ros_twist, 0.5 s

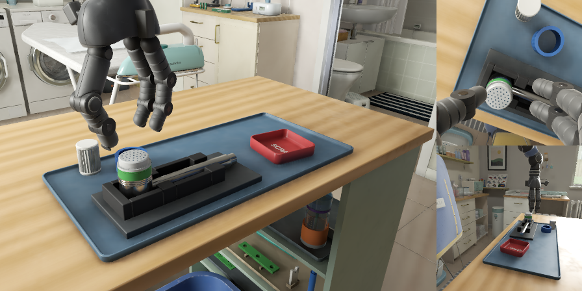R 592 162 127, 1 -2 -100, 11 -99 2, 55, tips 0 -39 176, 15 38 178, -15 38 178. Camera 208 477 321, 54 -73 -42, -80 -60 2

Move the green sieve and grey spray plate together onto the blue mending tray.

twist: {linear: {x: -0.028, y: 0.024, z: -0.002}, angular: {x: -0.01, y: 0.01, z: 0.02}}
gripper: {position: 0.056}
thumb: {thumb_x: 0.000, thumb_y: -0.001, thumb_z: 0.002}
index: {index_x: 0.000, index_y: 0.000, index_z: 0.000}
middle: {middle_x: 0.000, middle_y: 0.000, middle_z: 0.000}
